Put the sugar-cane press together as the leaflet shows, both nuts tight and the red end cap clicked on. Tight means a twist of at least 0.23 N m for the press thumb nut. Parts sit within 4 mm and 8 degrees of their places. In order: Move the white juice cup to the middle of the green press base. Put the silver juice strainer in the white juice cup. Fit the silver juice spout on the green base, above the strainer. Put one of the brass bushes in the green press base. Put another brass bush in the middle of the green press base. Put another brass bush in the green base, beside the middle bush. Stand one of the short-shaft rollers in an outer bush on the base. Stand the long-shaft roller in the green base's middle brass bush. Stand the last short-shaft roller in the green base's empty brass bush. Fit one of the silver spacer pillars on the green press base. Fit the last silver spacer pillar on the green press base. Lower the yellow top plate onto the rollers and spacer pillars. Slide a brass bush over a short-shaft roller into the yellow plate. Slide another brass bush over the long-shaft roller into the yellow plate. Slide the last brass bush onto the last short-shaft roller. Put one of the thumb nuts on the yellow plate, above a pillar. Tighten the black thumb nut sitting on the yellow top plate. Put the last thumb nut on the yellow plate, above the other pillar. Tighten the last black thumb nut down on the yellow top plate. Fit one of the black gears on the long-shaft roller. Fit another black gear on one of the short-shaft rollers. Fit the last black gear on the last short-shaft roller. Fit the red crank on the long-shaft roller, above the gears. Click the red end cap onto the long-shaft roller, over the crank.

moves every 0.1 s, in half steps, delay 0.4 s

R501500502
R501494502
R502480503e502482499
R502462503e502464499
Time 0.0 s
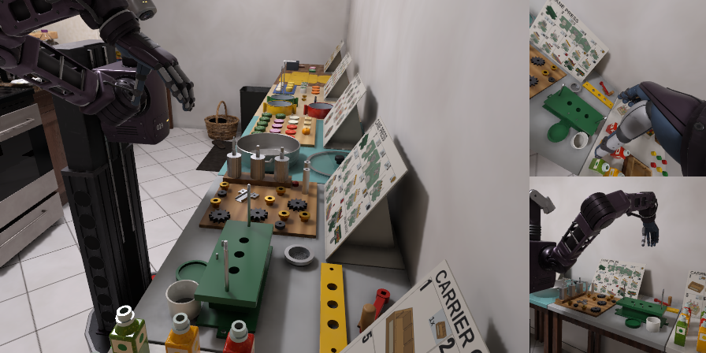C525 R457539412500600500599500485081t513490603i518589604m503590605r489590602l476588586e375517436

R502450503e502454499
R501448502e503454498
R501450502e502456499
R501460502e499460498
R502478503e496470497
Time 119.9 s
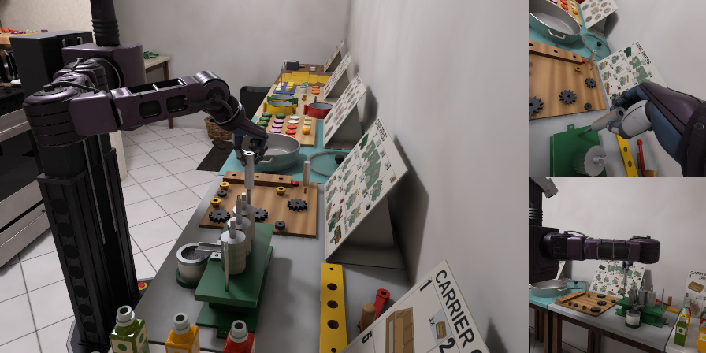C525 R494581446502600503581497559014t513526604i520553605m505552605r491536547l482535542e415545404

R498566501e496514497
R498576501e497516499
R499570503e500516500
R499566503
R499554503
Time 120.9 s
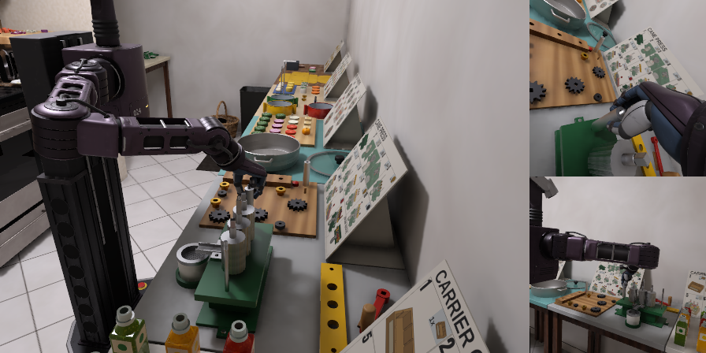C525 R494604446502600503581497559014t513526604i520553605m505552605r491536547l482535542e415550404

hold
hold
Rt501508498i499496499m500497499
Rt500499500i500499500m500499500
Rt500498500i500502500m500502500
R499498503t500496500i500504500m500504500
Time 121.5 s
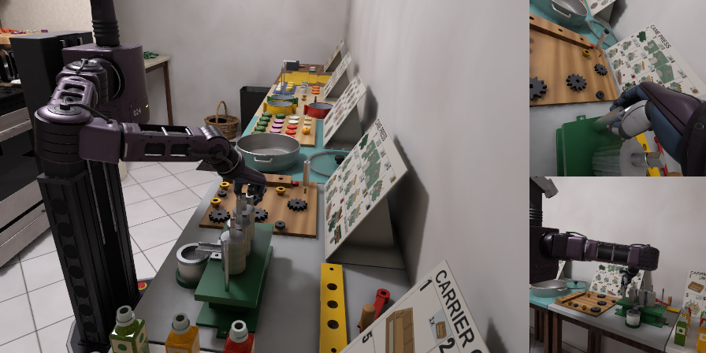C525 R494608446502600503581497559014t513526604i520553605m505552605r491536547l482535542e415552405

Rt500494500i500508500m500507500r500500501l500500501
Rt500494500m500507500r500498505l501498504
Rt500496500m500504500r500499504l500499503
Ri499501500r501498504l501498505
Rr500500504l500500503
hold
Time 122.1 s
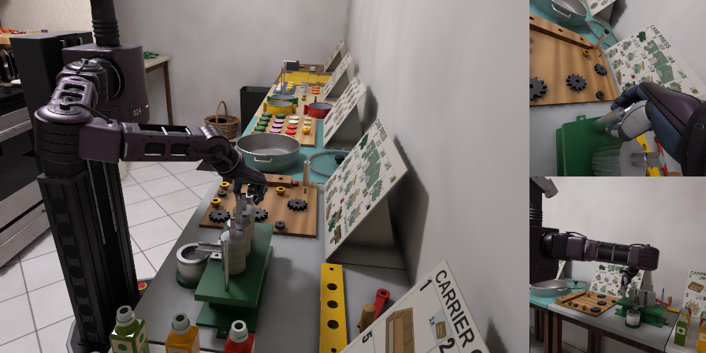C525 R494608446502600503581497559028t513519604i521560605m505559605r491535548l482535544e415552405

R499494503r500500503l500500501
R499476503l501499502
R497454504t500497500i500503500m500503500
R487438519l500500501
R481430540500502500500
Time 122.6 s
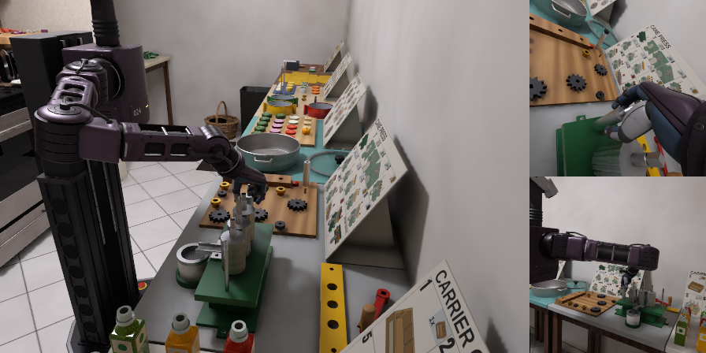C525 R494608446502600503581497559031t513518604i520561605m505561605r491534554l482534548e415552405

R489434575498504501500
R502448605499506503500e551476517
R521468623499506503500
R536486629498508501500
R544502627500510500500
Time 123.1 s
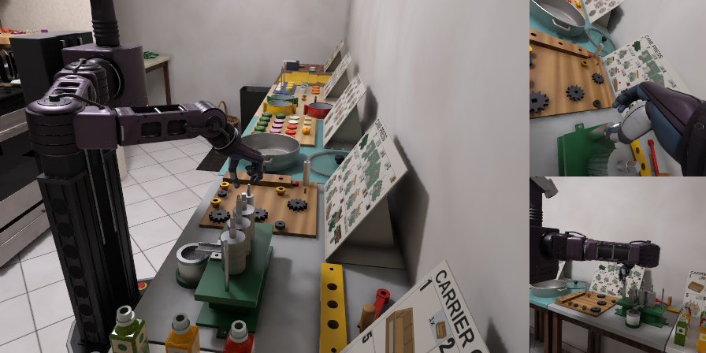C525 R491593454502600503582497558036t512515604i520564605m505564605r492534555l482533550e415548404

R547512625500510500500
R553520622500510500500e607506584
R556524620500510500500e599506594
R559530616499510498500
R561534612499510498500
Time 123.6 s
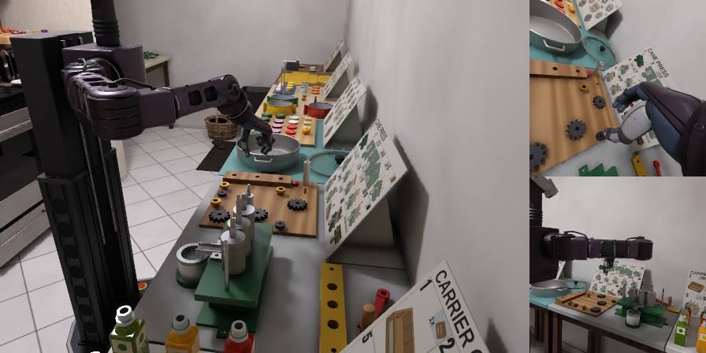C525 R500590486501600501586499551036t512515604i520564605m505564605r492534555l482533550e441545418

R567538611500510500500
R572542607500510500500
R575548600499508498500e545530624
R579550591499508498500e532528626
R576552570499506498500
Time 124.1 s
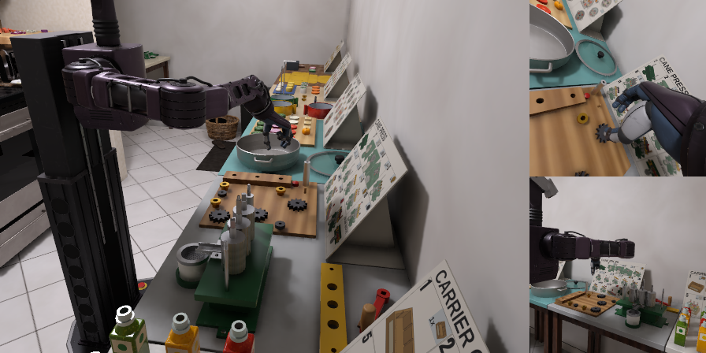C525 R514597513500600501590500544037t512515604i520564605m505564605r492534555l482533550e460548439

R570548548499504498500
R553536521
R536526503501502497500
R518514495
hold
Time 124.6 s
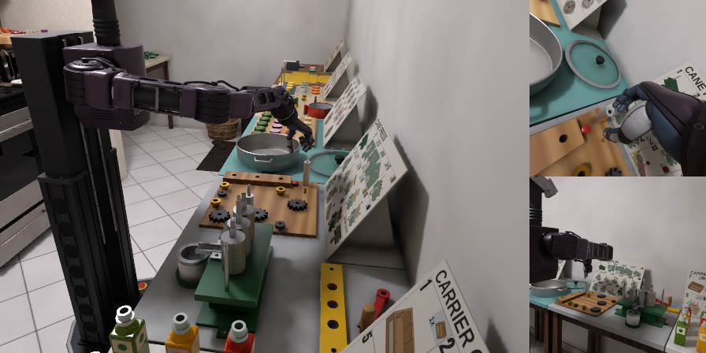C525 R535610537499600500592501538037t512515604i520564605m505564605r492534555l482533550e471557476

hold
R500500500
hold
hold
hold
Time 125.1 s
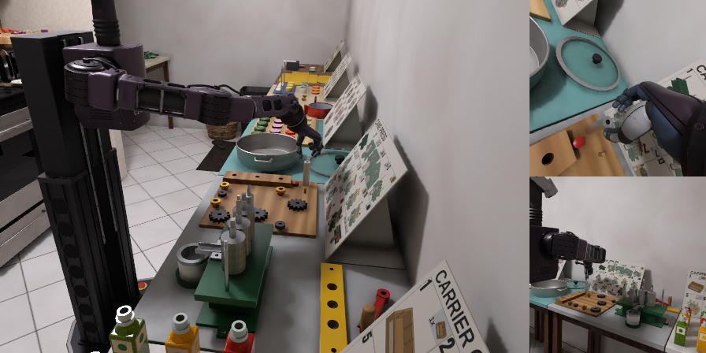C525 R540614537500600500593500538037t512515604i520564605m505564605r492534555l482533550e470560482

hold
hold
R497498499
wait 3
R498512501
R499524498
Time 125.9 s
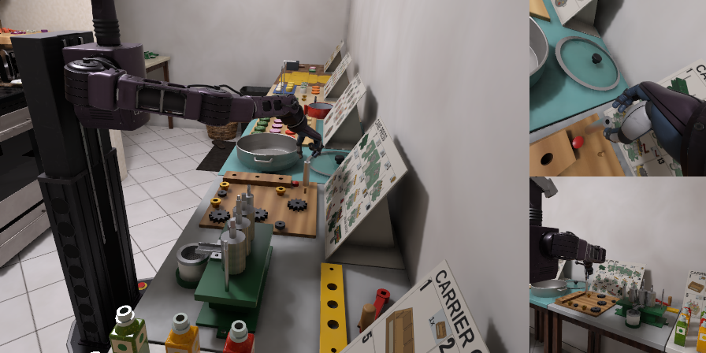C525 R540614537500600500593500538037t512515604i520564605m505564605r492534555l482533550e470560482

R499532498
R499532498500502500500
R498528501
R498524501
R498516501
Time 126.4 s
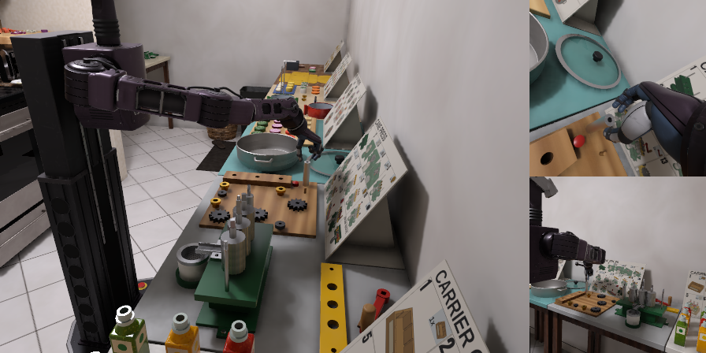C525 R540618537500600500593500538037t512515604i520564605m505564605r492534555l482533550e470562483

R498510501t500506500i500494500m500494500
R498506501t500512500i500488500m500488500
R498504501i500488500m500488500
Rt500510501i500494500m500495500
Rt500498500m500497500
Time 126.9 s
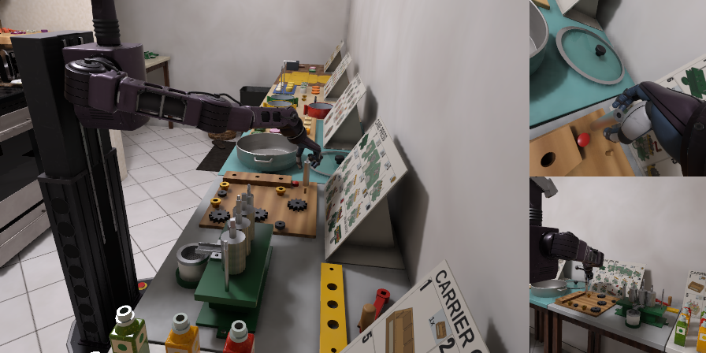C525 R540624536500600500593500537035t512516604i520563605m505563605r492534555l482533550e469566484

Rt501505498i499496498m500498498
Rt501512495i499493497m500494497r500500498l500500498
Rt502518494i499492497m499493497l501500498
Rt502516495r500500497
Rt502516495i499491498l501501498
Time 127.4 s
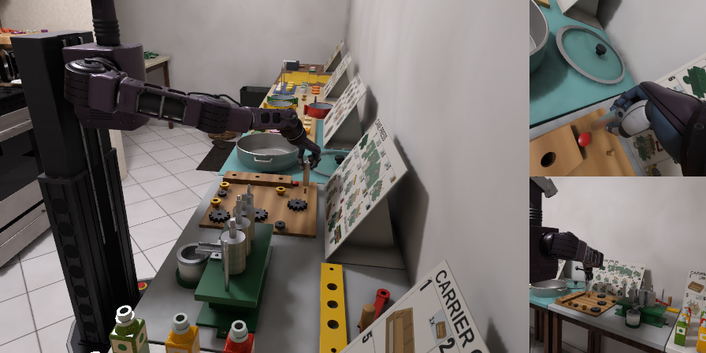C525 R540624536500600500593500537017t512523605i520553606m505553605r492534555l482533550e469566485

Rm500493497r500500498
R498496501i498490497r500500498l500500498
R498482501r500500498l500500498
R498466501
R497452499m500494498r500500498l500500498
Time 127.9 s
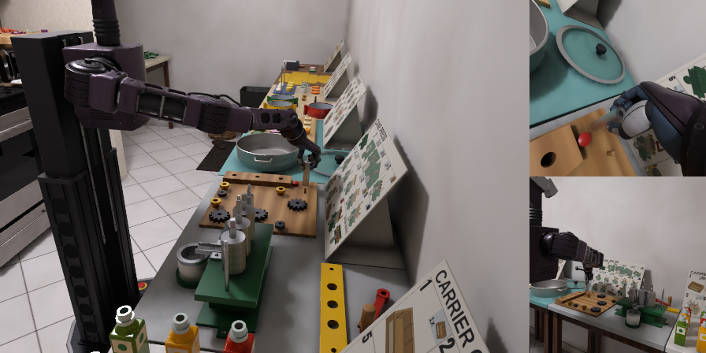C525 R540624536500600500593500537014t513526604i521553606m505551605r492534552l483534547e469566485

R498446501e509462488
R498456501e507470492
R497472502r500501499l500501499
R497488502
hold
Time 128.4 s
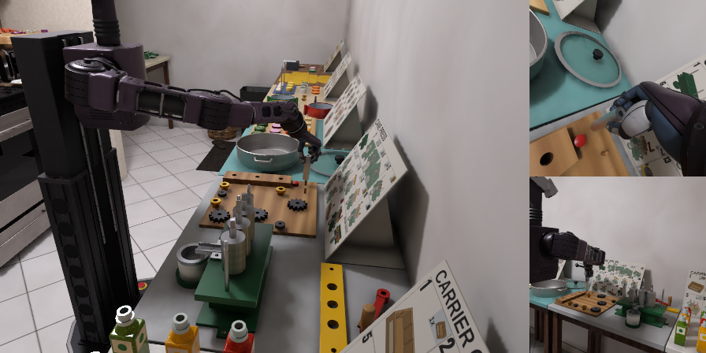C525 R540617536500600500593500537014t513526604i520552605m505551605r492534550l482534544e470563482

hold
Rr499501499
hold
B501495500
B502485500
B504473500
B505464500
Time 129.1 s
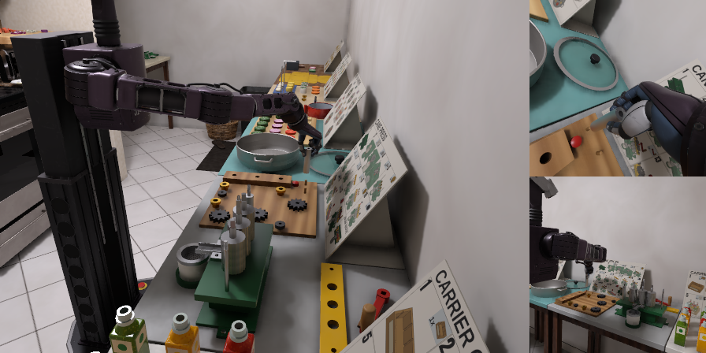C525 R540612536500600500593500537014t513526604i520552605m505551605r492535548l482535543e470559481

B507455500
B508448500
B509442500
B509438500
B509436500
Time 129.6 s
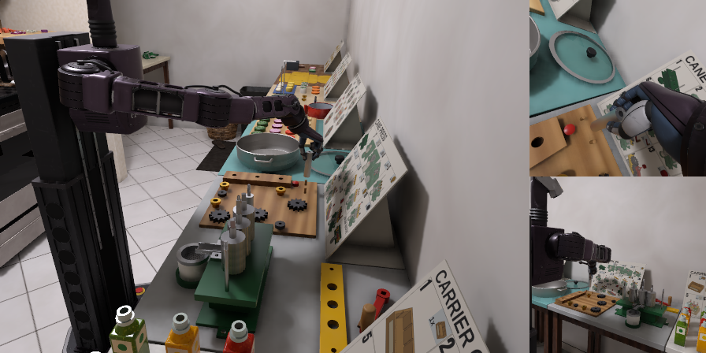C525 R540612524500600500593500537014t513526604i520552605m505551605r491535548l482535543e470559466

B509436500
B509438500
B509442500
B508448500
B507455500
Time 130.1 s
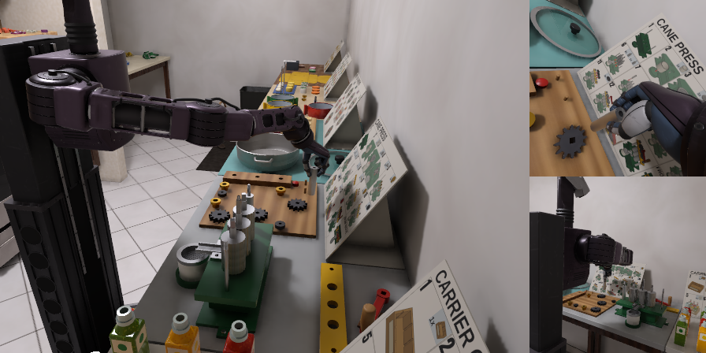C525 R540612495500600500593500537014t513526604i520552605m505551605r491535548l482535543e470559439

B505464500
B504473500
B502484500
hold
hold
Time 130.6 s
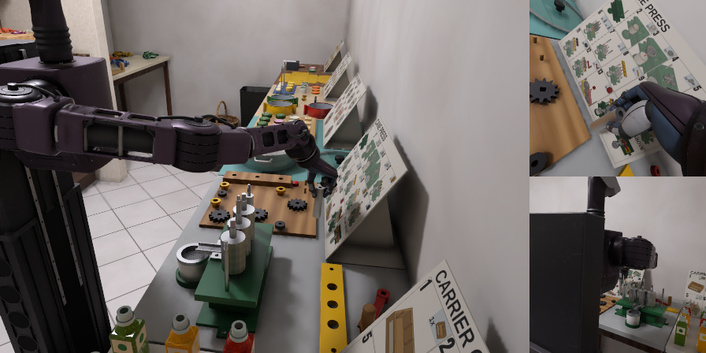C525 R540612462500600500593500537014t513526604i520552605m505551605r491535548l482535543e470559406

hold
hold
hold
R484488484
R468476468500498500500t501515495r500501499
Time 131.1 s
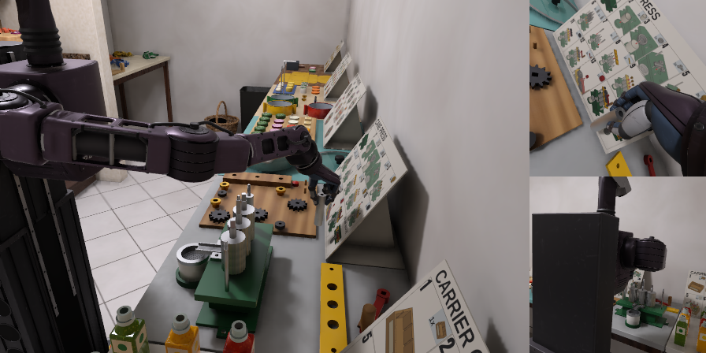C525 R539612457500600500593500537014t513526604i520552605m505551605r491535548l482535543e470559402

R452460444500496500500
R437448425500494500500
R429438416500490500500
R426436413500490500500e465454384
R424434414499488503500
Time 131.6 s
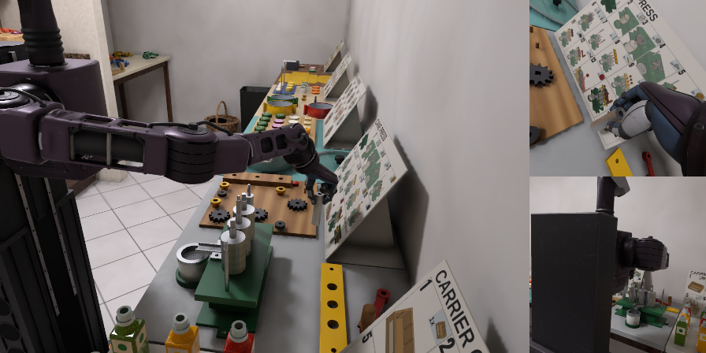C525 R537610454500600500593500537014t512526604i520552605m505551605r491535547l482535543e470557395

R424434414499488503500
R425434416499488503500
R427436415498488501500
R427438415498486501500
R424438414501486502500
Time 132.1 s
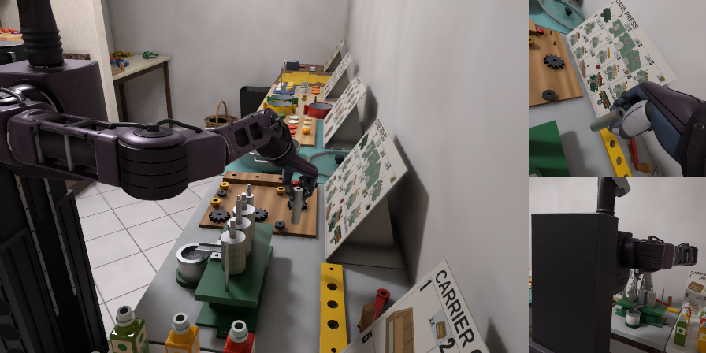C525 R518594430501600500589499545014t512526604i520552605m505551605r491536547l482535543e459546359

R423444413501488502500
R423452413499490503500e400482432
R431468422498492501500
R440488435
R460508458499496503500i498489496
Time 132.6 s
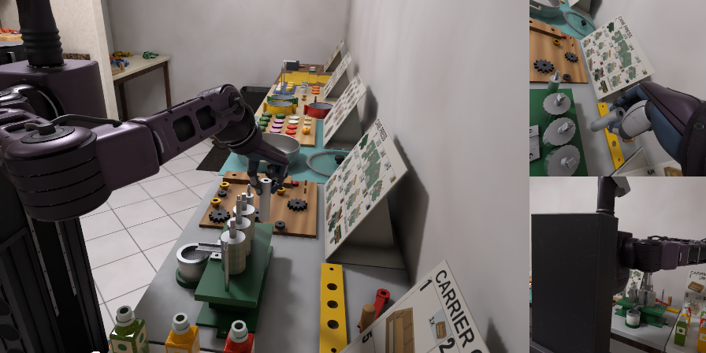C525 R501579409501600500584499554014t512526604i520552605m505551605r491536547l482535543e444541341

R482520480
R495516496
hold
hold
hold
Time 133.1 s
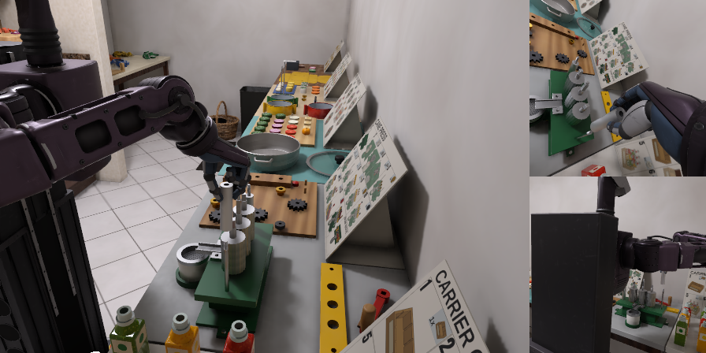C525 R485574390500600500581499559014t512526604i520552605m505551605r491536547l482535543e421541327

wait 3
R500500504
hold
Rt503515495
hold
hold
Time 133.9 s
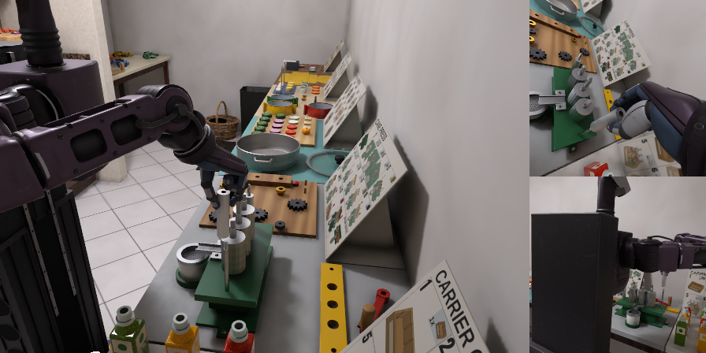C525 R485576390500600500581500559014t512526604i520552605m505551605r491536547l482535543e421541327

R498500501501500497500
R500506500
R499510498502500495500
R499510498502500495500
R499510498502500495500
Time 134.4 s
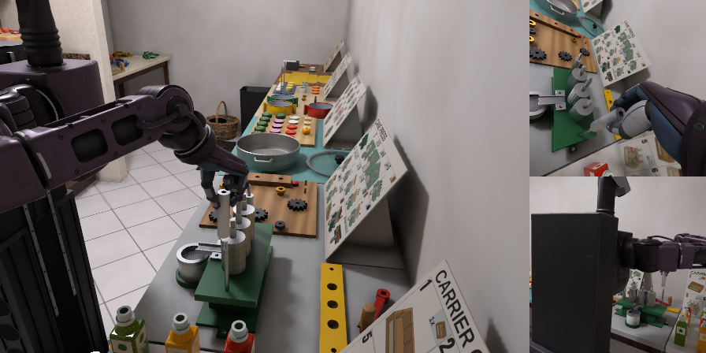C525 R485576390500600500581499559014t512526604i520552605m505551605r491536547l482535543e421541327

R500510500
R499510503
R499510503
R499510503
R499506503
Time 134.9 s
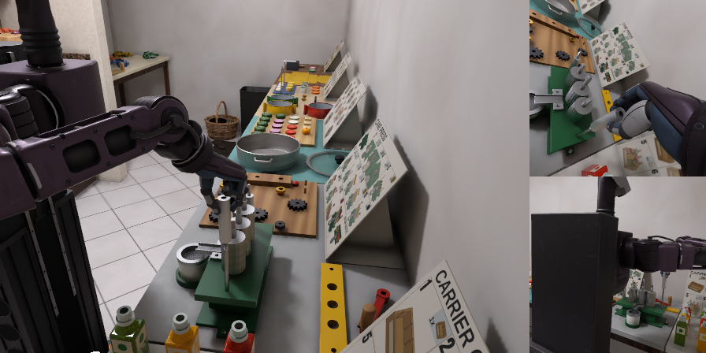C525 R485579389504600502580495559014t512526604i520552605m505551605r491536547l482535543e419543326

hold
hold
R499522503
R499546503
R499564503
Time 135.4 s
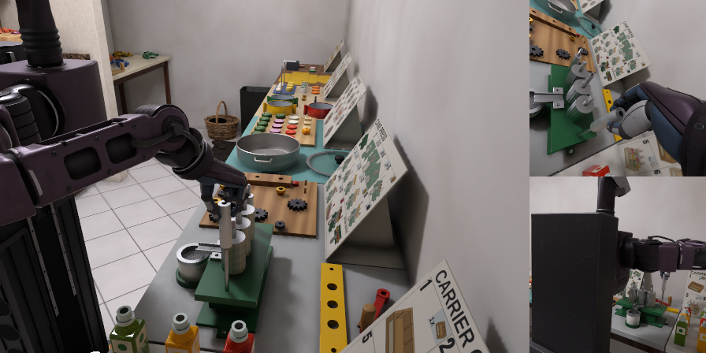C525 R485581389504600502580496559014t512526604i520552605m505551605r491536547l482535543e419544326

R499572503
R499572503
R499564503
R498554501e501514502
R498544501
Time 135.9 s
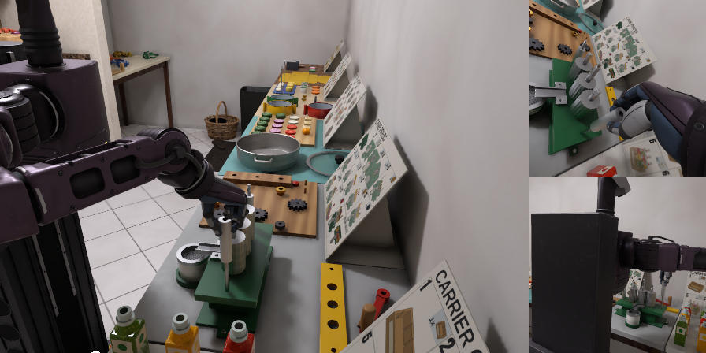C525 R485591389504600502580496559014t512526604i520552605m505551605r491536547l482535543e419547326

R499530503
R499520503
R499508503
hold
hold
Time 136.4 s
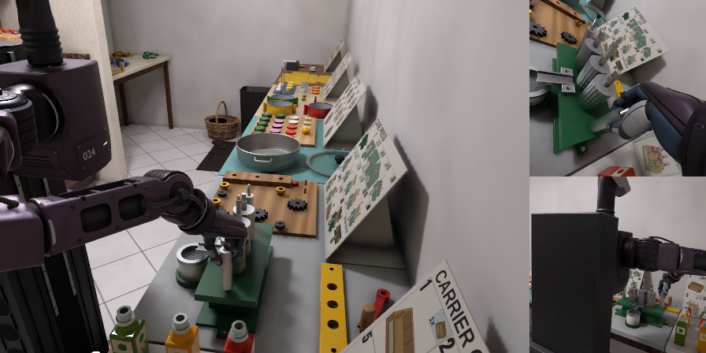C525 R485607389504600502580496559014t512526604i520552605m505551605r491536547l482535543e419553327

Rt502508498i499494498m500497499
Rt500501500i500499500m500499500
R499498503t500498500i500502500m500502500
Rt500496500i500504500m500504500
Rt500493500i500508500m500509500r500500501l500500501
Rt501493500i499508500m500509500r500497503l500499503
Rt501497500i499505500m500506500r500498505
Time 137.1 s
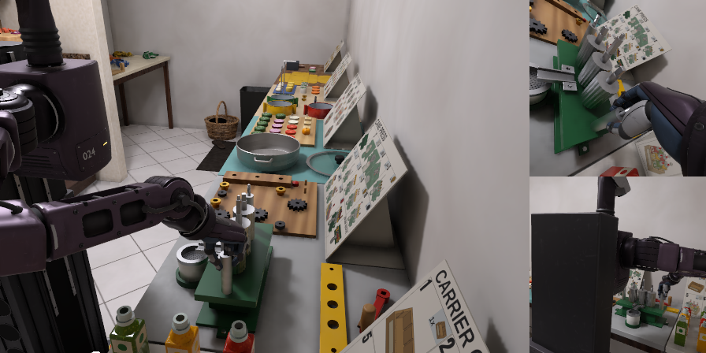C525 R485608389504600502580496559016t512524604i521553606m505552605r491536547l482535543e419554327

Rr500499503l501499504
Rm501500500r500500502l500500503
Ri500499500r500500502
R500496500
R499474503r500500502l500500501
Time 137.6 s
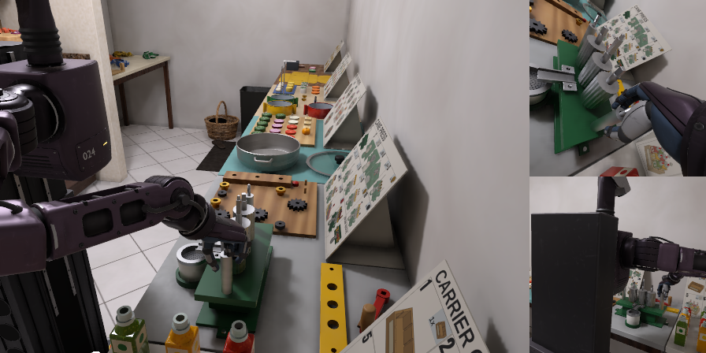C525 R485608389504600502580496559032t513517604i520561605m505561605r491534551l482534546e419554327

R503448501500502500500t500493500i500506500m500506500r500500502
R515420489498516501500t500482500i500518500m500517500
R532408475499532503500r500500502
R558434456499546503500
R577474441499554503500
R573522443499550503500e529502511
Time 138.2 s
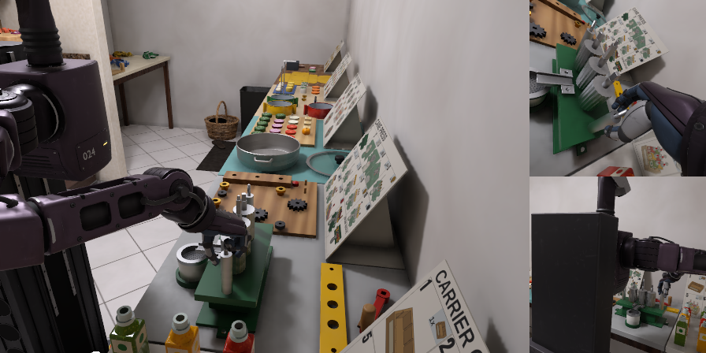C525 R485603389504600502581495559033t513517604i520562605m506562605r491534554l481534549e419552326

R554554458498542501500
R528558477497526499500
R509546492499514498500
R502524499499506498500
R498508501
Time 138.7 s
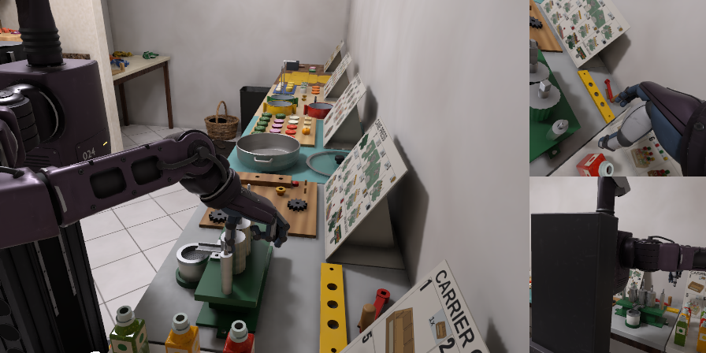C525 R501593376502600500598498520066t513500604i520578605m506578605r491534556l481534549e426548329

hold
hold
R499500503 B500500501
B500500510
B500500527
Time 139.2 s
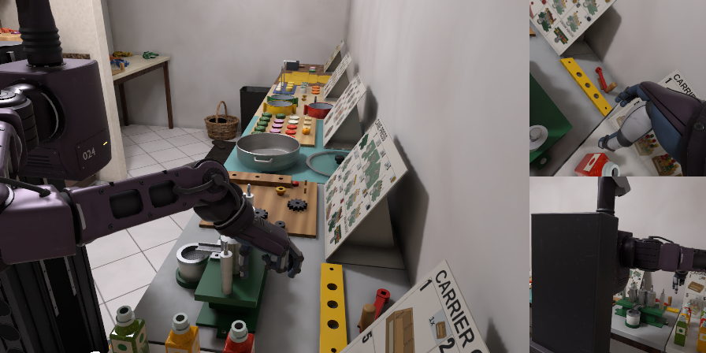C525 R504601374502600500599498511066t513500604i520578605m506578605r491534556l481534549e427551330

B501500545
B501500556
B501499560
B500499557
B500500548
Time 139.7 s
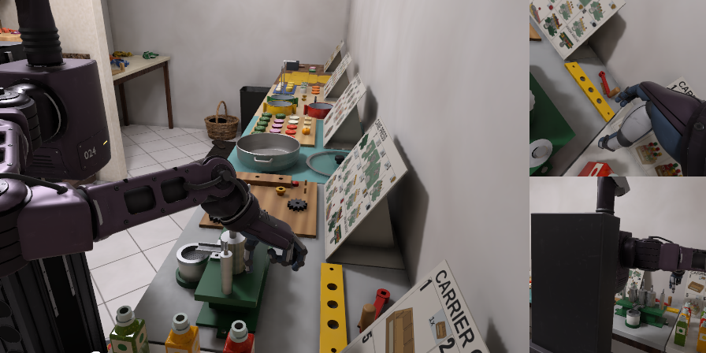C525 R508601383503600500598498518066t513500604i520578605m506578605r491534556l481534549e435551333

B501500531
hold
hold
hold
hold
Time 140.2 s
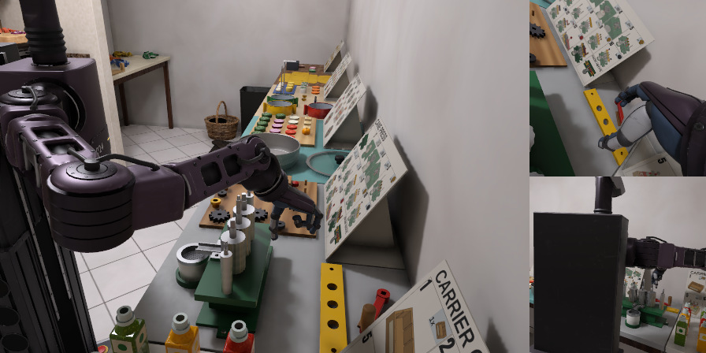C525 R518601407502600500593498536066t513500604i520578605m506578605r491534556l481534549e455551345

hold
hold
hold
R500502500
R511514496500504500500
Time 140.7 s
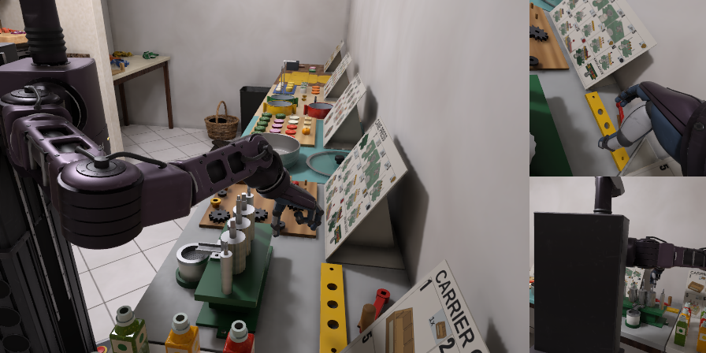C525 R518601407502600500593498536066t513500604i520578605m506578605r491534556l481534549e455551345

R525532491500512500500
R546556481500526500500
R565574473498538501500
R572586469499548503500
R568590471501550502500
R550586479500542500500
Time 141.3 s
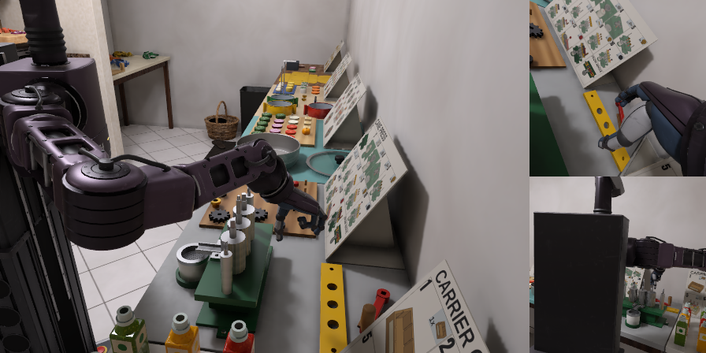C525 R520604406502600500595498533066t513500604i520578605m506578605r491534556l481534549e456553346

R532578487499532498500e521540541
R515558494499520498500e514526529
R505538497499512498500
R500518500
hold
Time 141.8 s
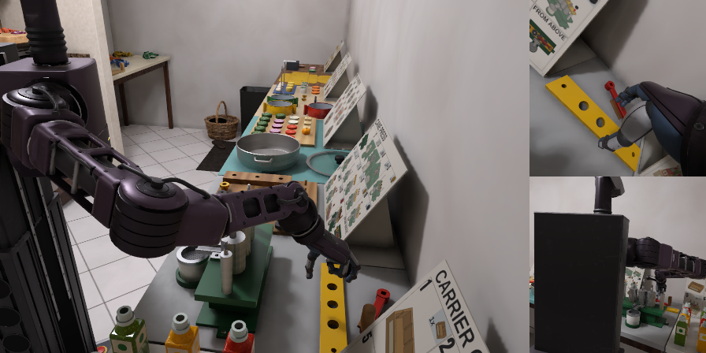C525 R537626399499600500600501495066t513500604i520578605m506578605r491534556l481534549e464564357

hold
hold
hold
hold
hold
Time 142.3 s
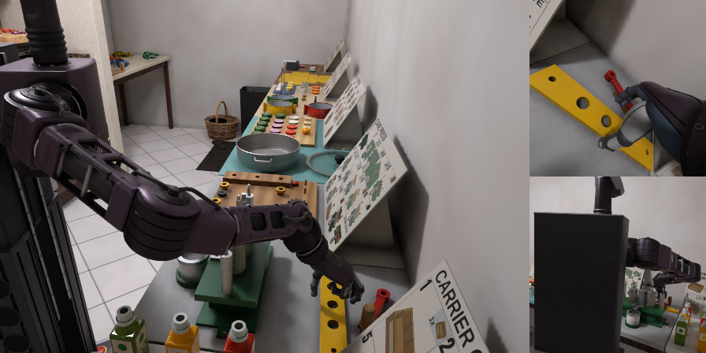C525 R539635398500600500599500485066t513500604i520578605m506578605r491534556l481534549e466568361

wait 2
R498508501
R498518501
R498524501
R498522501
R499518503
R499512503t500508500i500495500m500494500l501499501
R498506501t500514500i500489500m500488500
R498502501t500514500i500489500m500488500
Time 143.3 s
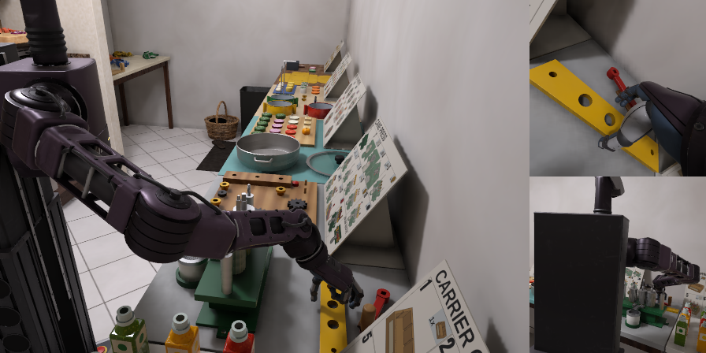C525 R539640398500600500599500485066t513500604i520578605m506578605r491534556l481534549e466571362

R498500501t500512500i500489500m500488500
Rt500500501i500495500m499500500
Rt501513498i500495499m499494498r500500499l500500499
Rt502528494i499489498m499488496r500500497l500500498
Rt503538489i499484497m500483495
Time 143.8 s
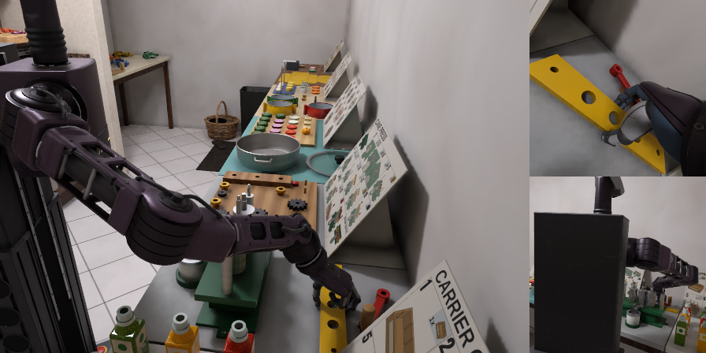C525 R540642398500600500599500485047t513510604i520569606m506568606r491534556l482533550e466572363

Rt503536489m500483495l501500498
Rt503537489i499481497m500481495r500500498l501501498
Rr500500498
R498496501r500500498l500500498
R498484501
R498468501500498500500t503537488r500500498l500500498
R497440504499492498500
R494412506501488497500
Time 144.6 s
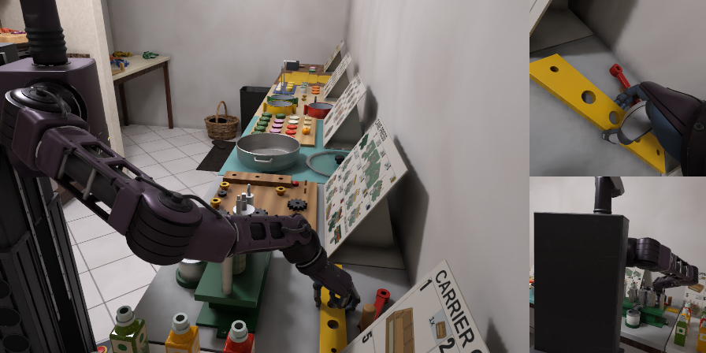C525 R539642398500600500599500485044t513511605i520568605m506568605r492534552l482534546e466572363

R487384510500480500500r500501498l500501499e492442465
R482370513500472500500e487432461
R477364516500466500500e484434463
R471366518500462500500e481440467
R466364521500462500500e478442469
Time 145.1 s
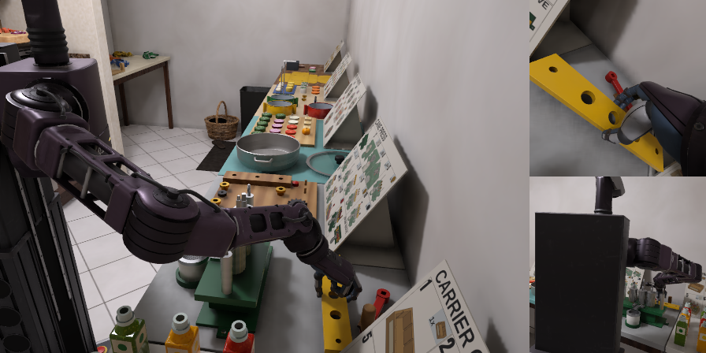C525 R539633398500600500599500489044t513511605i521568606m506568606r492533550l482534544e465567359

R463366523500464500500r500501499l500501499e482444476
R464380522500470500500e485452486
R470396519501478502500e491460492
R478422515501486502500e496472497
R487448510500492500500e496482497
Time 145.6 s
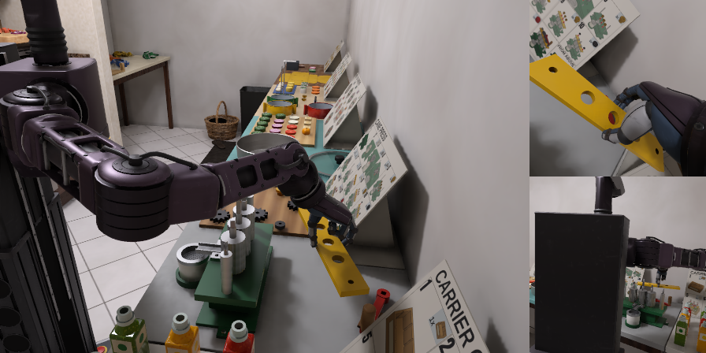C525 R532597402500600499598500522044t513511605i521568606m506568606r492534548l482535544e460549349

R494470506e496490497
Re500498500
hold
hold
hold
